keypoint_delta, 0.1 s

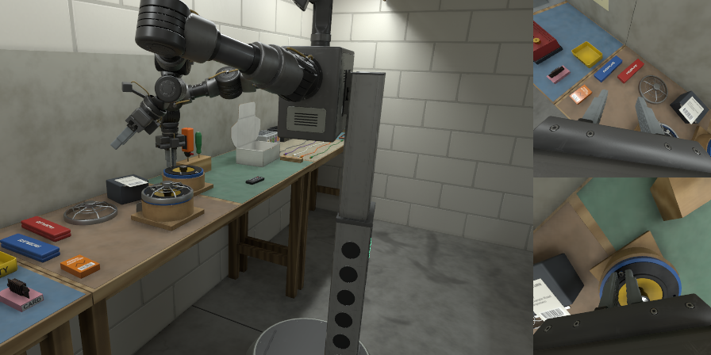R -385 424 1570, 0 100 0, 74 0 67, 13. L -399 227 1056, -70 71 -3, -4 0 100, 50. Base. Camera 531, 1 29 96, 100 -3 0

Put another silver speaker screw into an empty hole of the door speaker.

R500500500493500493507500506 L500500500 B500500500
